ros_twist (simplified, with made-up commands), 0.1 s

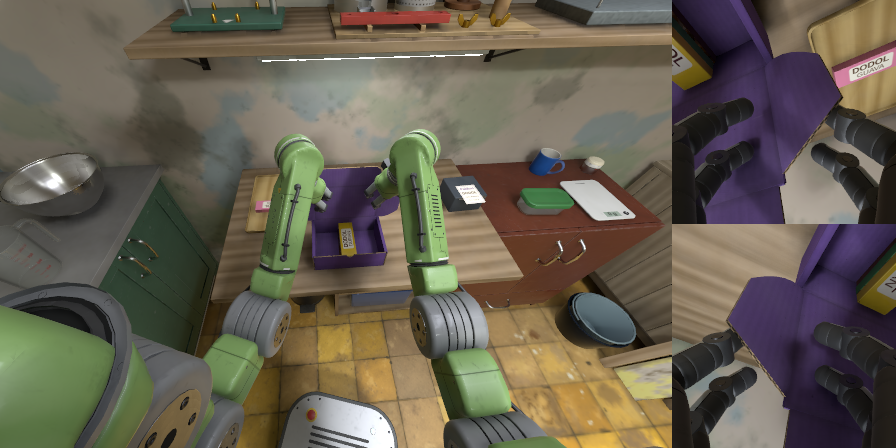R 656 -12 187, 46 14 -88, -62 76 -20, 45, tips 18 -31 147, 18 29 147, -18 32 147, -18 -30 147. L 596 194 187, 47 12 -88, 11 98 19, 45, tips 18 31 146, 18 -30 147, -18 -31 147, -18 30 147. Base. Camera 109 16 693, 63 13 -77, 20 -98 0

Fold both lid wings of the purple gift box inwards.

right_twist: {linear: {x: -0.026, y: 0.008, z: -0.003}, angular: {x: 0.29, y: 0.00, z: -0.54}}
right_gripper: {position: 0.044}
right_thumb: {thumb_x: -0.002, thumb_y: 0.011, thumb_z: 0.002}
right_index: {index_x: 0.000, index_y: 0.000, index_z: 0.000}
right_middle: {middle_x: 0.000, middle_y: 0.000, middle_z: 0.000}
right_ring: {ring_x: 0.000, ring_y: 0.000, ring_z: 0.000}
left_twist: {linear: {x: -0.013, y: -0.022, z: 0.000}, angular: {x: -0.22, y: -0.19, z: 0.55}}
left_gripper: {position: 0.037}
left_thumb: {thumb_x: -0.002, thumb_y: -0.023, thumb_z: -0.001}
left_index: {index_x: 0.000, index_y: 0.052, index_z: -0.010}
left_middle: {middle_x: 0.000, middle_y: 0.044, middle_z: -0.009}
left_ring: {ring_x: 0.000, ring_y: -0.047, ring_z: -0.010}
cmd_vel: {linear: {x: 0.000, y: 0.000}, angular: {z: 0.00}}
